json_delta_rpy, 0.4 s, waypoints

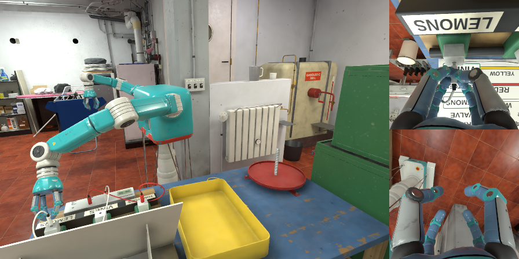R 377 -435 288, 0 0 -100, -54 -84 0, 48, tips 0 -31 123, 31 0 123, 0 30 123, -30 0 123. L 588 515 112, 7 57 -82, -78 -49 -40, 4, tips 0 3 120, 5 0 122, 0 -14 120, -15 0 120. Base. Camera 436 1238 569, -45 -84 -30, -88 48 -3

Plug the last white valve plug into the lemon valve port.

{"right": {"position": {"x": -0.3, "y": 0.1, "z": 0.1}, "thumb": {"thumb_x": 0.0, "thumb_y": 0.8, "thumb_z": -0.2}, "index": {"index_x": -0.7, "index_y": 0.0, "index_z": 0.0}, "middle": {"middle_x": 0.0, "middle_y": 0.4, "middle_z": 0.1}, "ring": {"ring_x": -0.2, "ring_y": 0.0, "ring_z": 0.1}}, "left": {"position": {"x": -0.5, "y": 0.2, "z": -15.2}, "rotation": {"roll": -1.1, "pitch": 0.1, "yaw": 0.0}, "grip": 0.00, "thumb": {"thumb_x": 0.0, "thumb_y": -25.0, "thumb_z": -22.0}, "index": {"index_x": -38.0, "index_y": 0.0, "index_z": -41.0}, "middle": {"middle_x": 0.0, "middle_y": 32.9, "middle_z": -29.0}, "ring": {"ring_x": 33.0, "ring_y": 0.0, "ring_z": -29.0}}}
